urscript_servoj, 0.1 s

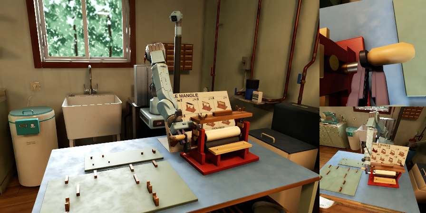R joints 26 48 15 101 144 24 1, 724 -131 115, 81 7 -58, 9 -100 0, 6. Torso joints 576. Base. Camera 1434 -497 454, -91 33 -23, 34 94 1
servoj([0.4526, 0.8297, 0.2546, 1.7622, 2.5061, 0.4252, 0.0201])
rq_move(234)
set_torso([0.576])
set_base([0.000, 0.000, 0.0000])

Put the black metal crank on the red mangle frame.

servoj([0.4348, 0.8266, 0.2422, 1.7673, 2.5201, 0.4334, 0.0157])
rq_move(254)
set_base([0.000, 0.000, -0.0001])
